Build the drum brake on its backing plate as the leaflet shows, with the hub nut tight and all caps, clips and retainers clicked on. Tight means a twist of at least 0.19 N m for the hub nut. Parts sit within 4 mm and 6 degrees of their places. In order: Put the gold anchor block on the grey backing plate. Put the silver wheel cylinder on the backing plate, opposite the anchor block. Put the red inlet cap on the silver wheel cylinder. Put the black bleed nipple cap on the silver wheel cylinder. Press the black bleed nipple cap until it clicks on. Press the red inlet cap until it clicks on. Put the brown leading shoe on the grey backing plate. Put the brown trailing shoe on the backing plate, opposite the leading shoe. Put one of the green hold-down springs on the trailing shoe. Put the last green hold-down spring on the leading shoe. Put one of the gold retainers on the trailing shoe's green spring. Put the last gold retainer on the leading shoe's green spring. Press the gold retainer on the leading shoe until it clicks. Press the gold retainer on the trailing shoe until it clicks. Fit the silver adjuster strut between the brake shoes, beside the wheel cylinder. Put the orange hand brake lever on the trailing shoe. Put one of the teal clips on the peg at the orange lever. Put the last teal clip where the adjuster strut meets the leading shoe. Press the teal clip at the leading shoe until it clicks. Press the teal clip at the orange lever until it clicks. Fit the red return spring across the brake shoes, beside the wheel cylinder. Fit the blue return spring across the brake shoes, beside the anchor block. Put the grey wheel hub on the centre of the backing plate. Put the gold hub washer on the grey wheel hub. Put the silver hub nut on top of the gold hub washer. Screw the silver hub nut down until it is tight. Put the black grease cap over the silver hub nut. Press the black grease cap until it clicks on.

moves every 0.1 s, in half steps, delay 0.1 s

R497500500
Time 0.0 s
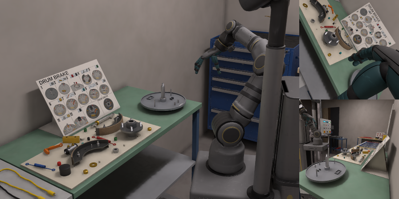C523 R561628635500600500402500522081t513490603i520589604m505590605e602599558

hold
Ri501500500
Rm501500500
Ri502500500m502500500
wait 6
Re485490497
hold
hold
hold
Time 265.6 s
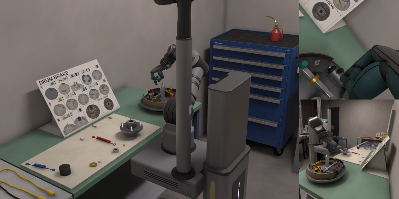C523 R505672726501600500412501547000t518537567i515539604m505536562e548624640

R537518545503554500500
R537524542503554500500
R537528542503554500500
R536530548502552499500
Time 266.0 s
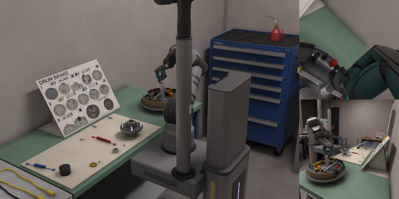C523 R511673733501600500429500570000t518537567i515539604m505536562e547622640

R531534557500546500500
R526536563500538500500
R519528551
R509518531502514499500
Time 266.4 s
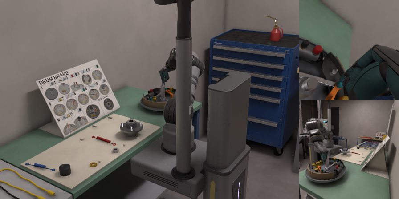C523 R516678741500600500448500586000t518537567i515539604m505536562e544625643

R503508513
hold
hold
hold
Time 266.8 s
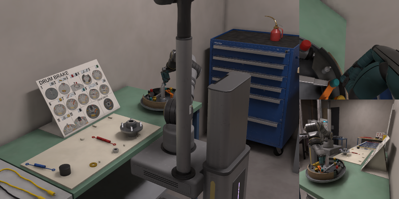C523 R517680745501600500454500589000t518537567i515539604m505536562e541628645

R500506500
R500512500
R500518500
R500518500
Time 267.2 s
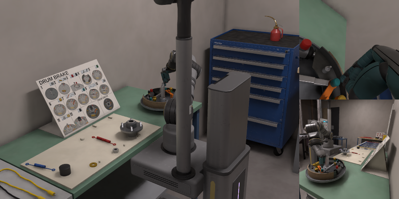C523 R517681745501600501454500589000t518537567i515539604m505536562e541628645

R500516500
R502514499
R503514498
R505516496
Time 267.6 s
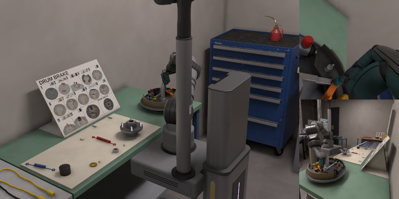C523 R518683745501600501454499589000t518537567i515539604m505536562e542629645

R506520498
R506524498i500501500
Ri500502501
R506522498
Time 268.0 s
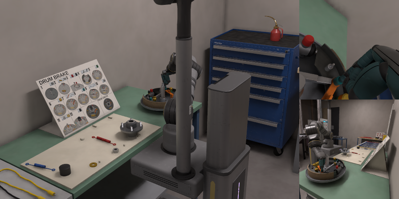C523 R518684745500600502454498589000t518537567i515539604m505536562e542629645

hold
Ri499502501
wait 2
R500510500
R497498502
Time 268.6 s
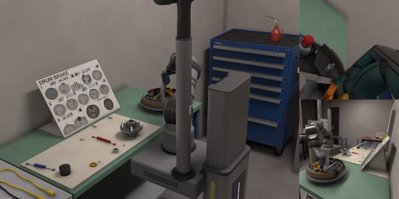C523 R518684744500600502454498589000t518537567i514540605m505536562e542629645

R497484502
R497472502i500501500
R498468501i499500500
Ri500499500
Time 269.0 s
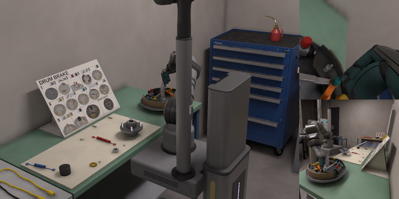C523 R518682745501600501454500589000t518537567i514541605m505536562e542629645

hold
hold
hold
hold
Rt500500502i500502501
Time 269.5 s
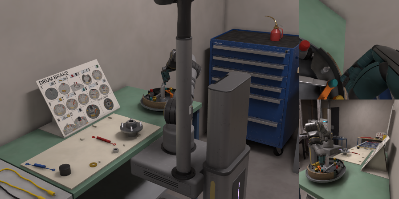C523 R518679745501600501454500589000t518537567i514540605m505536562e541628645

Rt499499515i499514503m500501510
Rt497484532i501530503m499512529
Rt496464535i504540501m499531540
Rt496455523i504534499m500549533
Rt498467507i505521497m501539516
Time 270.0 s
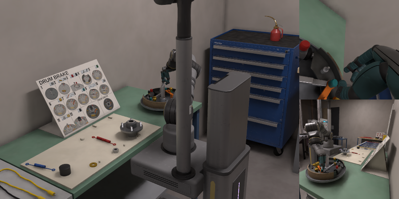C523 R518679745501600501454500589031t515517602i516570608m504552597e541628645

Rt499482499i503514497m502528503
Rt500493498m501512499
hold
hold
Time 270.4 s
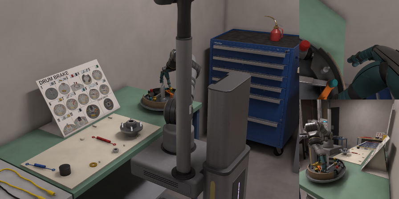C523 R518679745501600501454500589081t513491604i519586605m505588605e541628645

R487466483500504500500t499506501i501495500m500494500
R473432465500510500500t499512501i500489500m500488500
R455404441500516500500t500515501i500489500m500488500e499404443
R439404421500522500500t500512500m500488500
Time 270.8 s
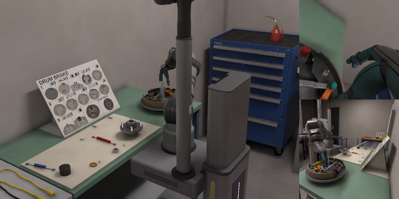C523 R516674742501600501456500590069t513498605i520579607m505581605e541624643

R418438409497530500500t500510500i500494499m500488500
R398476407497536500500t500511500i500489500m500488500
R378510422497540500500t500512500i500488500m500488500
R363526439500542500500t500511500i500488500m500489500
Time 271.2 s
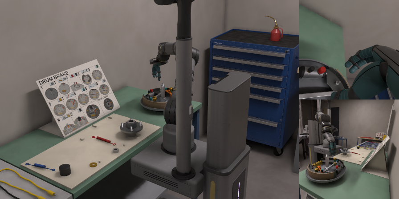C523 R503665729501600500470500595044t513511605i520569606m505567605e538608632

R354530451500540500500t500504500i500495500m500495500
R350530451500538500500t500503500i500495500m500496500
R351528443500536500500t500503499m500498499e409498489
R353526433500534500500t501514497i500493499m500493498
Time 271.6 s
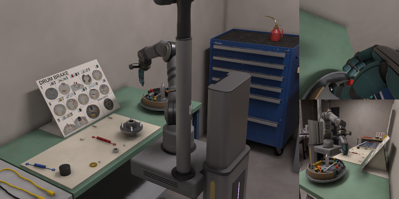C523 R482670721501600500490501599029t513518605i520560606m505559605e523603628

R359524421500532500500t500503499i500498499m500499499
R365522412500530500500t500499501i501500500m500501501
R372522402500528500500
R379520394500528500500t500496501
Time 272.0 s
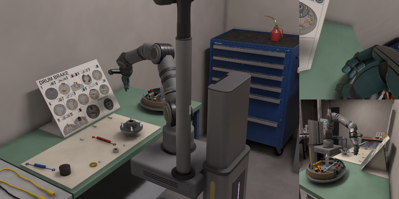C523 R461673710501600499506501600022t513523604i520557605m505557605e510603626

R387520385500526500500i500501500
R395520379502526499500e443506471
R403520370502526499500
R412520366500526500500
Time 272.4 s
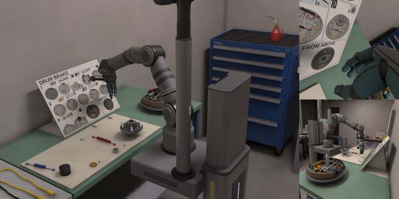C523 R444677693501600500520500598025t513521605i520558605m505558605e500603621

R420522360500526500500
R430522355500526500500
R439522351500526500500
R449520348500526500500
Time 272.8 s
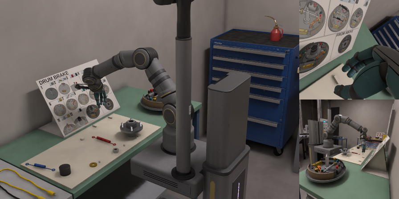C523 R432680672500600500533500594025t513520605i520558605m505558605e493604616

R462522345500528500500
R479522345500528500500e472504463
R509522347499528498500
R534524353499526498500
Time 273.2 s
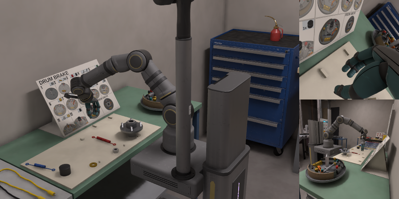C523 R426683649500600500546500589025t513520605i520558605m505558605e487605610

R550530374499524498500
R552536400500520500500
R538530438
R523518467
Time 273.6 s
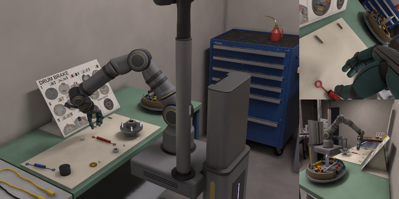C523 R432688630500600501556500583025t513520605i520558605m505558605e487602604

R510508487
hold
hold
hold
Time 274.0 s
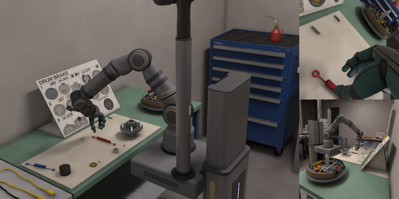C523 R434690627500600500558500581025t513520605i520558605m505558605e488602603

R501520502
R501540502
R501554502
R501554502
R501546502
